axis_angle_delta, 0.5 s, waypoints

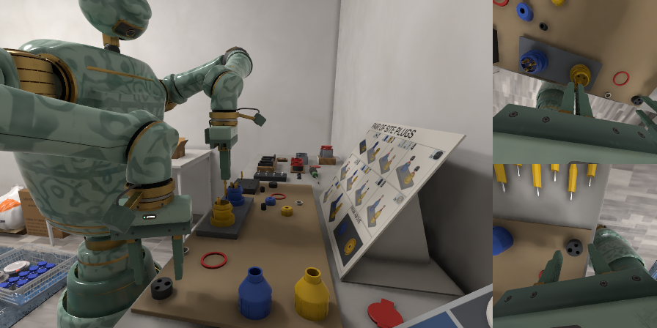R 369 -304 48, 1 0 -100, -94 -34 -1, 49. L 410 -50 145, 0 2 -100, 9 -100 -2, 5. Camera 572 -614 303, -19 96 -22, 98 19 -1

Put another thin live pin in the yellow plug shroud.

right position: 0.0 0.1 0.0
left position: 0.0 -0.9 -0.9; rotation: -0.93 -0.36 -0.05 0.6; gripper: 0.0
